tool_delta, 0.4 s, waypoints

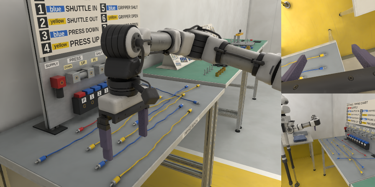R -39 284 479, 0 100 0, -61 0 -79, 110. Base. Camera 488, -1 33 94, 100 3 0

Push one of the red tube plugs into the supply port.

R500500500 B530440516
